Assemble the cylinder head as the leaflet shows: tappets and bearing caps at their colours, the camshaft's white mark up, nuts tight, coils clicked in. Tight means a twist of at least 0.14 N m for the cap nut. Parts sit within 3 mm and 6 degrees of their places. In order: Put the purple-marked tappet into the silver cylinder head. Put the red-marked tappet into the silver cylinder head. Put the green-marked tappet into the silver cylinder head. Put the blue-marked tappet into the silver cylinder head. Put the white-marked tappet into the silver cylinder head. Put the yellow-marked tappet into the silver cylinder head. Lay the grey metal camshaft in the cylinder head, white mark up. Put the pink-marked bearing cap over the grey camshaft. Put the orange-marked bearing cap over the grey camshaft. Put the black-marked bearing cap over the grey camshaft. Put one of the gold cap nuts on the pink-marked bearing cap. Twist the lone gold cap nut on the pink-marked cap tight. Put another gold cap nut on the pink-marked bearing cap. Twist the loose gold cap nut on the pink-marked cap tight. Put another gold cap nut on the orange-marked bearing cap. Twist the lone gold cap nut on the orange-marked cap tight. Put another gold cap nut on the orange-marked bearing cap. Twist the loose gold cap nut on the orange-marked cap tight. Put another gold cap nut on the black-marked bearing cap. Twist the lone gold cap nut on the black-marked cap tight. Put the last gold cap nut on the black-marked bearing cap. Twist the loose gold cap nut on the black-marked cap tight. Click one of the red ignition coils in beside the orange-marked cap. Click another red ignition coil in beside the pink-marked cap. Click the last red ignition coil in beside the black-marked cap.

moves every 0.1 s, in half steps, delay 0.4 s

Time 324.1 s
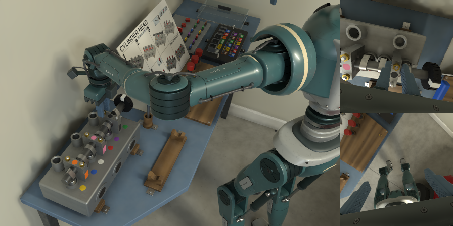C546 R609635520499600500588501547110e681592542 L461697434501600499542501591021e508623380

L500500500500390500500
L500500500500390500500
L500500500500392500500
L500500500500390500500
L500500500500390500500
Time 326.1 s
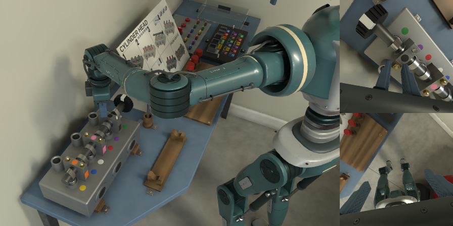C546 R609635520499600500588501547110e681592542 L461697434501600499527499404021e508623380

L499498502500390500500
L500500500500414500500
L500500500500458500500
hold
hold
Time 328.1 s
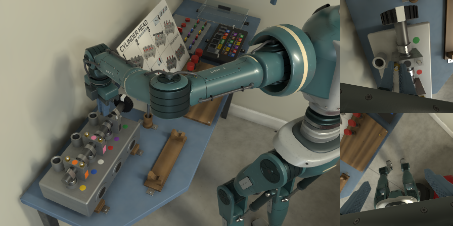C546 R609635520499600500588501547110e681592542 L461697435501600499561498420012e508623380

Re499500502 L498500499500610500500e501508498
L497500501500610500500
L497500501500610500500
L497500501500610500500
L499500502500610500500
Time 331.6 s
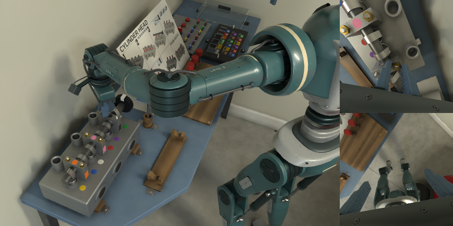C546 R609635520499600500588501547110e681592542 L461697435501600498445502583021e507622380

L498500499500390500500
L500500500500390500500
L500500500500390500500
L500500500500390500500e499506497
L500500500500392500500
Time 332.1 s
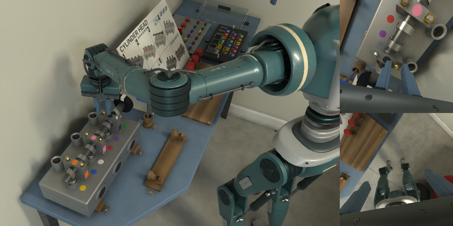C546 R609635520499600500588501547110e681592542 L461697435501600499400501498021e507622380

L500500500500390500500
L501500498500390500500
L500500500500390500500
L500500500500392500500
L500500500500390500500
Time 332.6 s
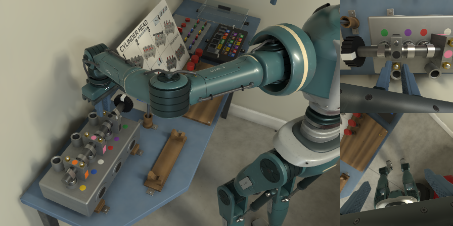C546 R609635520499600500588501547110e681592542 L461697435501600499449500414021e507623380

L500500500500390500500
L500500500500390500500
L500500500500392500500
L500500500500390500500
L500500500500390500500
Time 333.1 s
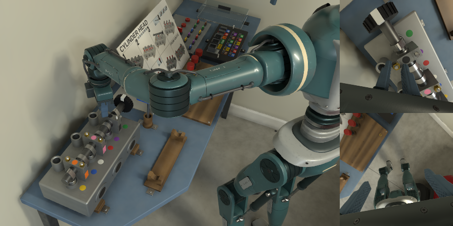C546 R609635520499600500588501547110e681592542 L461697434501600499545498411021e507622380

L500500500500414500500
L500500500500458500500
hold
L500500500499500502500
L500500500499500502479
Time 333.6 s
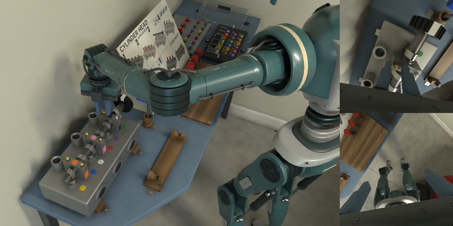C546 R609635520499600500588501547110e681592542 L461697434502600499600498490021e507622380

L500500500500500500500
hold
hold
L500500500500524500500
L500500500500566500500
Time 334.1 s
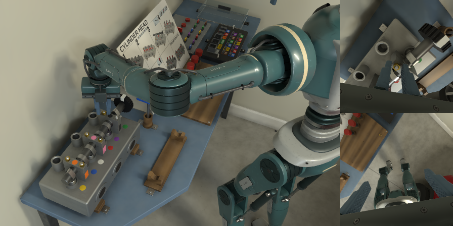C546 R609635520499600500588501547110e681592542 L461697434501600499600499509017e508622380

L500500500500596500500e499508497
L500500500500606500500
L500500500500608500500
L500500500500608500500
L500500500500608500500
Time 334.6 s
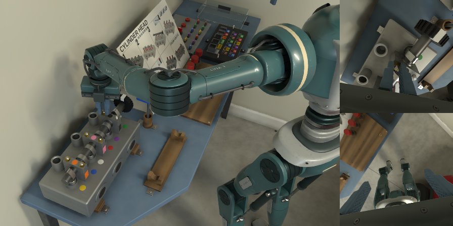C546 R609635520499600500588501547110e681592542 L461697434501600499599499487012e508622380

L500500500500608500500
L500500500500608500500
L500500500500608500500
L500500500500608500500
L500500500500608500500
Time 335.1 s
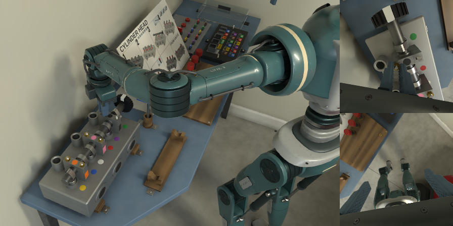C546 R609635520499600499588501547110e681592542 L461697434501600499545499410012e508622380

L500500500500608500500
L500500500500608500500
L500500500500608500500
L500500500500608500500
L500500500500608500500
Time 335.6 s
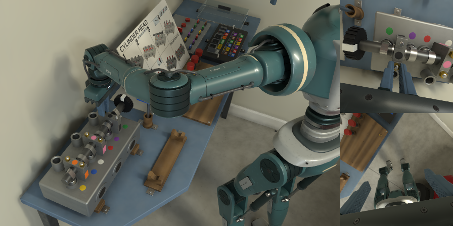C546 R609635520499600500588501547110e681592542 L461697434501600499450500414012e508622380

L500498500500608500500
L500498500500608500500
L500498500500608500500e499506497
L500498500500608500500
L500498500500608500500
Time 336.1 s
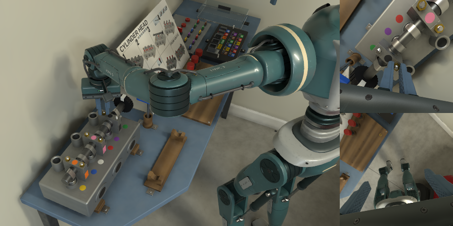C546 R609635520499600500588501547110e681592542 L461698434501600499400501494012e507622380

L500498500500586500500
L500498500500544500500
hold
hold
L500498500500502500511
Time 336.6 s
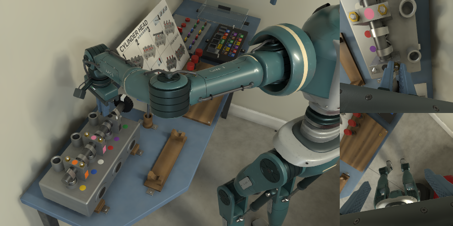C546 R609635520499600500588501547110e681592542 L461698434501600499440502580012e508622380

hold
L500500500500502500500
hold
hold
hold
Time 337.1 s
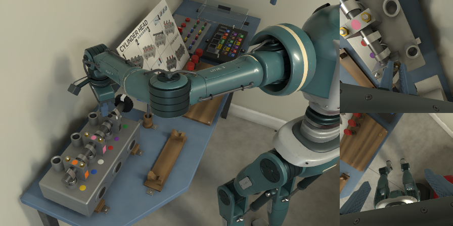C546 R609635520499600500588501547110e681592542 L461697434501600499456502590017e508622380

hold
hold
L500502500
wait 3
L502484501
L503466503
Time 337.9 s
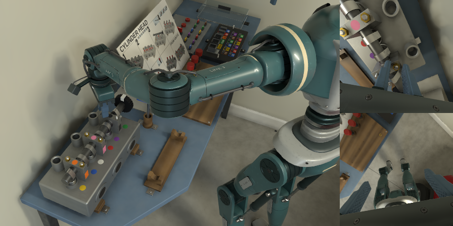C546 R609635520499600499588501547110e681592542 L461698434501600499457502590023e507622380

L509454510500496500500
L521456518500490500500
L544476538500480500500
L565500558500470500500
L576520568500466500500
L578526569500466500500
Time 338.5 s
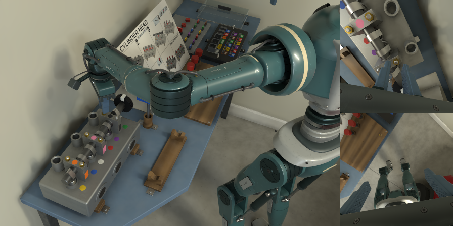C546 R609635520499600500588501547110e681592542 L462692435501600499456502590023e508622379

L580526570501464498500
L578526569501464498500
L578526569500464500500
L578526569500464500500
L578526569500464500500
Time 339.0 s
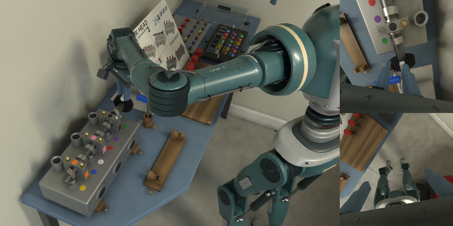C546 R609635520499600500588501547110e681592542 L478692450500600498435501576023e506623382

L578528569500464500500e481536568
L580528570500464500500e484534573
L579526571501464498500
L578526569501464498500
L578526569500464500500
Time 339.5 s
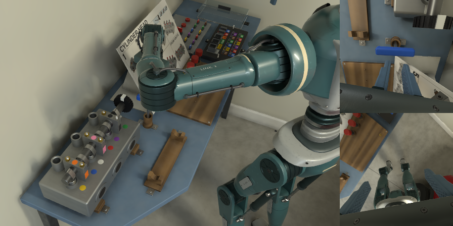C546 R609635520499600500588501547110e681592542 L499699468500600498414501551023e501632395

L578526569502464501500
L578526569502464501500
L578526569500464500500
L578526569500464500500e526536591
L578526569501466498500e531532589
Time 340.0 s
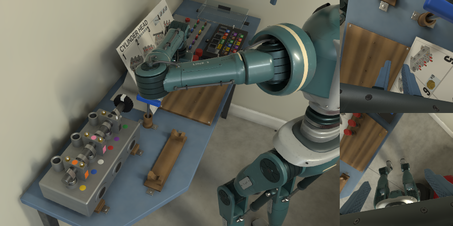C546 R609635520499600500588501547110e681592543 L520706486500600498402501521023e498642416

L578526569503466499500
L578526569500464500500
L578526569500464500500
L578526569500464500500
L578526569502466501500
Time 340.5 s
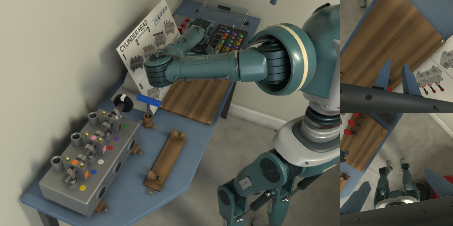C546 R609635520500600500588501547110e681592543 L541713505500600498401500488023e504653440

L578526569502466501500
L577526566502466501500
L570526562501468498500e571510558
L557524551503474499500
L535526533502482501500
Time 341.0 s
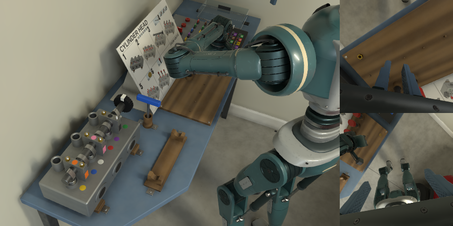C546 R609635520500600500588501547110e681592542 L562720523500600498410499457023e520662462

L514526513500490500500
L503516503
L500506500
hold
hold
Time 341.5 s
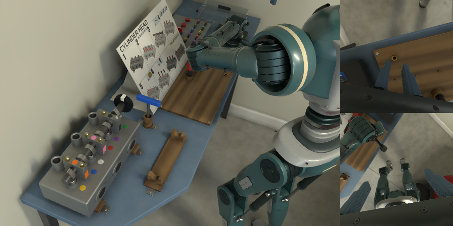C546 R609635520499600500588501547110e681592542 L578727538500600499424499435023e537666476

L501508498
L503518497502502501500
L503524497
L503524499
L500522500
